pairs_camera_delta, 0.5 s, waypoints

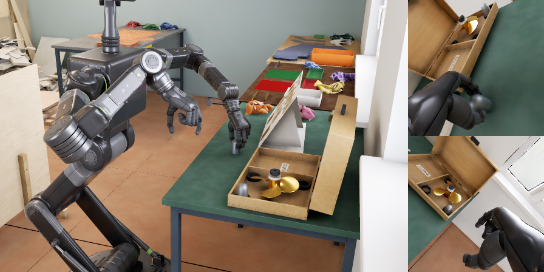R -56 -18 1361, -2 93 36, 99 5 -10, 41, tips 15 8 124, 15 85 126, 6 43 74, -10 40 66, -21 39 60. L 134 34 1913, -2 93 36, -47 -33 82, 30, tips 15 -23 124, 24 -67 126, 6 -67 125, -10 -40 64, -21 -40 57. Base. Camera 1556, 2 -93 -36

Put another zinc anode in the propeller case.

R: position x=+0 y=+0 z=+0 rotation rx=+0.1 ry=+0.0 rz=+0.0 grip=+1 thumb thumb_x=-1 thumb_y=-1 thumb_z=+0 index index_x=+0 index_y=+0 index_z=+0 middle middle_x=+0 middle_y=+0 middle_z=+0 ring ring_x=+0 ring_y=+0 ring_z=+0 little little_x=+0 little_y=+0 little_z=+0 | L: position x=+1 y=-13 z=-5 grip=-15 thumb thumb_x=+1 thumb_y=-16 thumb_z=-4 index index_x=-1 index_y=+8 index_z=-2 middle middle_x=-1 middle_y=+7 middle_z=-2 ring ring_x=+0 ring_y=-1 ring_z=-7 little little_x=+0 little_y=-1 little_z=-5 | base forward=+0 left=+0 turn_left=+0.0
